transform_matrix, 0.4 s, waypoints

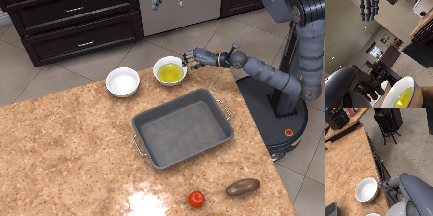R 542 -52 305, 23 81 -53, 88 -41 -23, 96, tips 15 -12 123, 21 106 124, 4 106 125, -13 107 122, -28 104 102. L 495 117 109, 63 -16 -76, -59 53 -60, 26, tips 15 -27 124, 21 -67 125, 4 -67 125, -12 -68 122, -28 -70 109. Camera 780 1188 1551, -7 -52 -85, -97 23 -6
right matrix: 0.408 0.883 0.235 0.542 0.417 -0.408 0.812 -0.052 0.812 -0.233 -0.534 0.305; gripper: 0.096; thumb: 0.015 -0.012 0.123; index: 0.021 0.106 0.124; middle: 0.004 0.106 0.125; ring: -0.013 0.107 0.122; little: -0.028 0.104 0.102
left matrix: -0.502 -0.593 0.630 0.495 -0.831 0.533 -0.160 0.117 -0.241 -0.604 -0.760 0.109; gripper: 0.026; thumb: 0.015 -0.027 0.124; index: 0.021 -0.067 0.125; middle: 0.004 -0.067 0.125; ring: -0.012 -0.068 0.122; little: -0.028 -0.070 0.109

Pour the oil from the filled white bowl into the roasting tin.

left matrix: -0.502 -0.593 0.629 0.502 -0.831 0.533 -0.161 0.112 -0.240 -0.603 -0.760 0.072; gripper: 0.025; index: 0.021 -0.068 0.125; middle: 0.004 -0.068 0.125
